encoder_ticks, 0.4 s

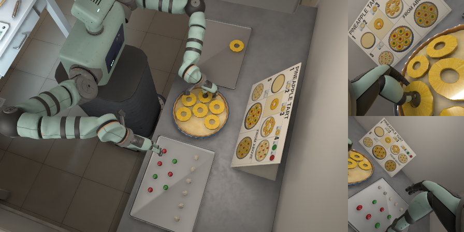R joints 50 135 -34 129 121 -49 45, 414 -377 270, 0 0 -100, 100 0 0, 81, tips 13 -10 103, 20 89 104, 5 90 105. L joints 93 32 -87 97 74 -95 130, 547 6 34, 0 0 -100, -99 -14 0, 8, tips 14 -24 104, 14 -52 105, 6 -37 53. Torso joints 179. Base. Camera 694 -605 1293, -20 34 -92, 94 32 -9
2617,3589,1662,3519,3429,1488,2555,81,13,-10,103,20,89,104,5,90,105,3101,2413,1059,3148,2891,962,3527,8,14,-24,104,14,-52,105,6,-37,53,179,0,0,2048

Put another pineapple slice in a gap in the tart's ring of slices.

2616,3588,1662,3519,3429,1487,2556,81,13,-10,103,20,89,104,6,90,105,3100,2412,1059,3147,2889,963,3527,13,14,-20,105,13,-56,106,6,-37,53,179,0,0,2048
